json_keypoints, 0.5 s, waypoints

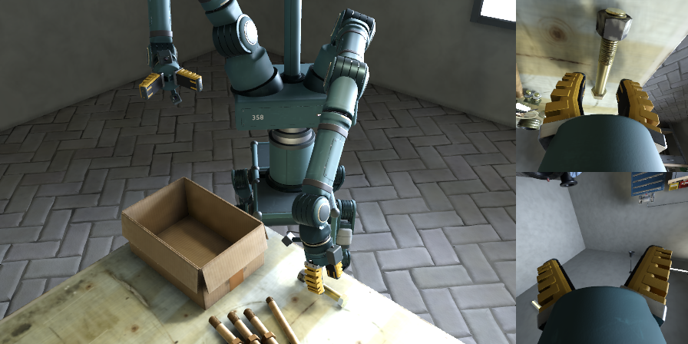R 449 -325 442, 97 25 -7, -25 97 1, 87. L 701 23 46, 20 19 -96, -70 71 -1, 46. Camera 1517 -141 933, -82 1 -57, 3 100 -3
{"right": {"points": [333.3, -354.5, 450.8, 462.5, -376.6, 441.9, 436.0, -272.9, 443.0]}, "left": {"points": [677.2, 0.0, 160.9, 678.3, 46.3, 45.4, 724.6, -0.6, 45.8]}}

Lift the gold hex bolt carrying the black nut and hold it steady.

{"left": {"points": [679.4, 2.6, 137.6, 681.6, 48.1, 22.1, 726.5, 2.5, 22.7]}}
